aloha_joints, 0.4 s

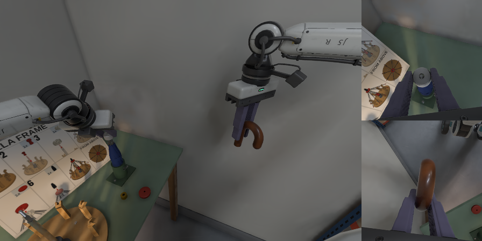R joints -25 116 35 109 -66 89 -148, 390 -372 305, 0 0 -100, 0 100 0, 22. L joints 97 14 -98 73 -107 58 45, 669 -9 242, 56 -22 -80, -37 -93 0, 35. Torso joints 372. Base. Camera 149 -41 600, 74 -39 -56, -46 -89 0
[1.686, 0.238, -1.708, 1.278, -1.872, 1.007, 0.787, 0.27, -0.436, 2.021, 0.608, 1.906, -1.150, 1.556, -2.582, 0.17, 0.372, 0.000, 0.000, 0.000]

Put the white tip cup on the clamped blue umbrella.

[1.669, 0.238, -1.717, 1.278, -1.889, 0.992, 0.796, 0.24, -0.436, 2.021, 0.609, 1.906, -1.149, 1.556, -2.582, 0.00, 0.372, 0.000, 0.000, 0.000]
